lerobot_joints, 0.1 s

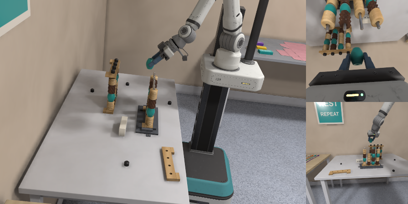R joints 40 20 126 86 -27 -53, 398 -418 329, 11 -68 -72, 99 15 1, 39. Torso joints 602. Base. Camera 1951 -324 916, -89 -3 -46, -10 99 12
{"j1.pos": 40.4, "j2.pos": 19.9, "j3.pos": 126.0, "j4.pos": 85.5, "j5.pos": -26.6, "j6.pos": -52.7, "grip.pos": 36, "t1.pos": 601.8, "forward.pos": 0.0, "left.pos": 0.0, "turn_left.pos": 0.0}

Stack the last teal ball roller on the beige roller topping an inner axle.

{"j1.pos": 35.5, "j2.pos": 22.2, "j3.pos": 125.2, "j4.pos": 93.2, "j5.pos": -30.2, "j6.pos": -53.5, "grip.pos": 28, "t1.pos": 601.8, "forward.pos": 0.0, "left.pos": 0.0, "turn_left.pos": 0.0}
